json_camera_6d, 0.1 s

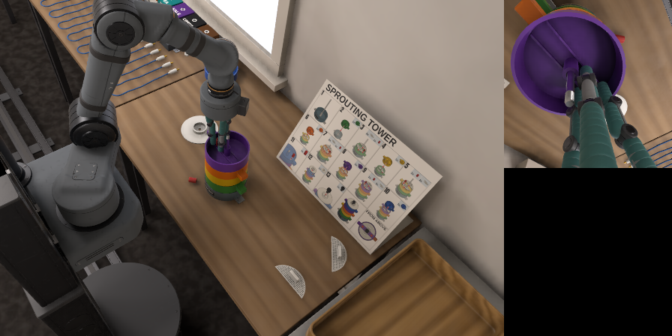R -91 -72 1202, -7 59 80, -72 52 -45, 22. Base. Camera 1092, 8 -60 -80
{"arm": {"position": [-0.091, -0.072, 1.202], "rotation": [0.685, 0.614, -0.392, -0.725, 0.520, -0.452], "gripper": 0.022}, "base": [0.000, 0.000, 0.000]}

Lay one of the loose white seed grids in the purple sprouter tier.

{"arm": {"position": [-0.090, -0.070, 1.198], "rotation": [0.644, 0.642, -0.417, -0.762, 0.485, -0.429], "gripper": 0.022}, "base": [0.000, 0.000, 0.000]}
